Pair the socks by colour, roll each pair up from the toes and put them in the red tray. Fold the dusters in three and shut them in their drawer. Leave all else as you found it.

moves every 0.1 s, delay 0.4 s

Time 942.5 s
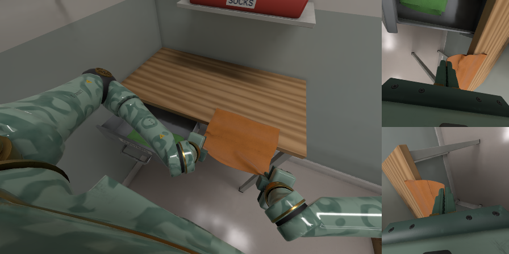C554 R562623284530577557464564432002e611554243 L506623314530577557536436567002e435563327 E526554

R501495502499500500500 L500495500499500500500
R502492503498499501500 L501492500498499501500
R502489504498499501500 L501489501498498501500
R503487505497499501500 L502487502498498502500
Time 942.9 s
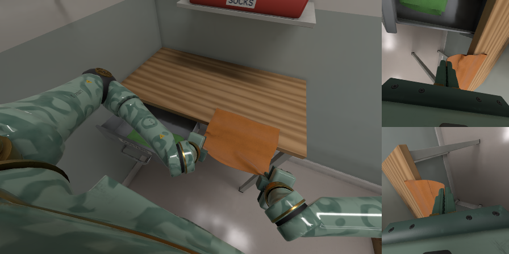C554 R562623284530577557464564432002e611554243 L506623314530577557536436568002e435562327 E526554

R504485506496499501500 L502485504497499502500
R504483508496499502500 L504482505496499502500
R505482508496499502500 L505481507496499502500
R506480510495500502500 L506480509495500502500
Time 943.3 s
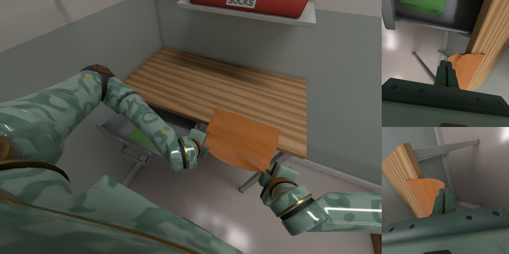C554 R563618286528579555464562430002e612549242 L506618315528579555536438570002e435560328 E526554

R507480511495500502500 L506480512495500502500
R507481513495500502500 L507480513495500503500
R508482513495500502500 L508482513495500503500
R509483514494500503500 L509483514495500503500
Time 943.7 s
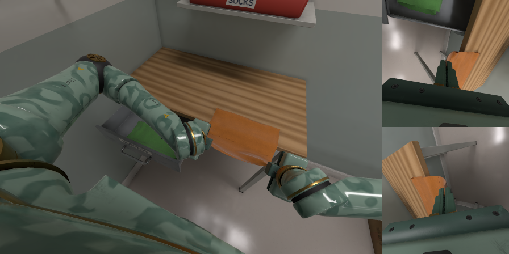C554 R565611290525583550463556426002e614541241 L508611318525583550537444574002e435553330 E526554

R509485516494500503500 L508485516494500502500
R510486518494500503500 L510486518494500502500
R510488518494500503500 L510488519494500503500
R511491519494500503500 L511491519494500503500
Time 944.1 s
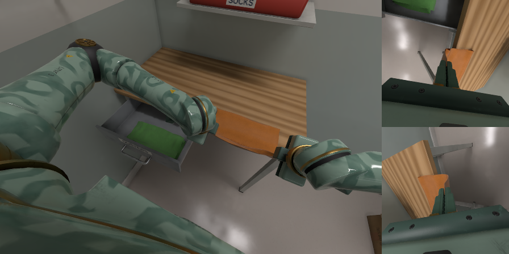C554 R568603295522587543461549422002e616533239 L511603324521587544539451578002e436546331 E526554

R510495520493500503500 L511495519493500503500
R510499521493500503500 L510499520492500503500
R510503521492500504500 L510503521492500504500
R510506520491501504500 L510505521492500504500
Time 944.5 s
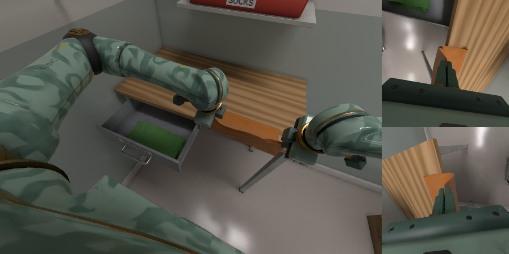C554 R573598303517592535459539418002e616529239 L516598331518592536541460582002e437542332 E526554

R509507520491501504500 L510507520492500504500
R509509518492500504500 L508509518492500504500
R508511517492500504500 L508512516492500504500
R507515515492500503500 L507515515492500503500
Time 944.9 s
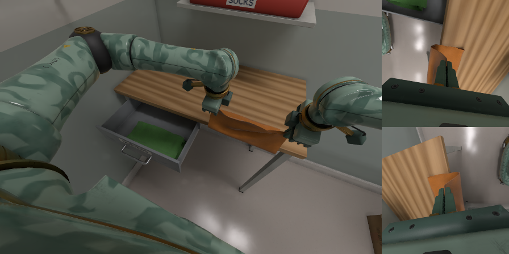C554 R577599312512596524457526414002e613530244 L520599340512596524543473586002e442542332 E526554

R506518513492500503500 L507518514492500503500
R506520511492500504500 L505519512492500504500
R505519509492500504500 L504519509492500505500
R503518507492500504500 L503518507492500504500
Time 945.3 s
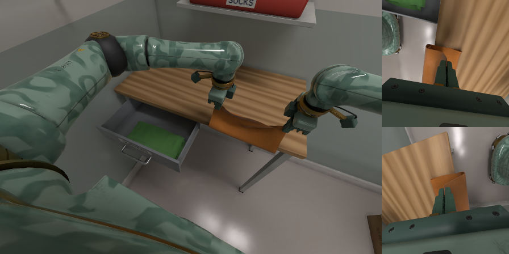C554 R581604319505599511456513411002e608534250 L524604347506599512544487589002e449545331 E526554

R502517505493500503500 L503517505493500503500
R501514503495500502500 L502514503495500502500
R501511501 L500512501
R500509500 L500509500
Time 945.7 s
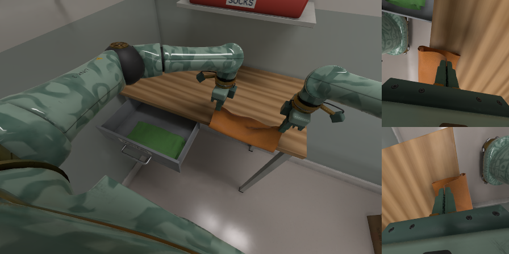C554 R583613323499600499455499411002e601541257 L526613352499600499545501589002e458549329 E526554

R499506500501500499500 L500506499501500500500
R500503500 L500503499501500500500
R500501499
hold
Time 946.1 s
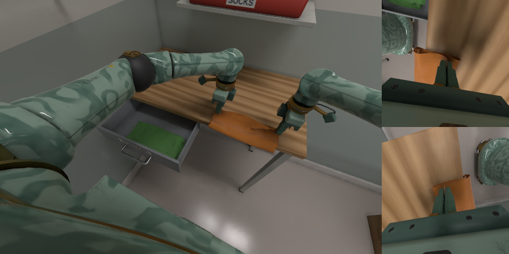C554 R583618324497600495456494411002e598545259 L527618353498600494545506589002e462552327 E526554

hold
hold
R500500500500500500490 L499501498500499500490
R500501500500500500514e499497501 L498502497500499500514
R500501501501500500500 L498502499501500500500
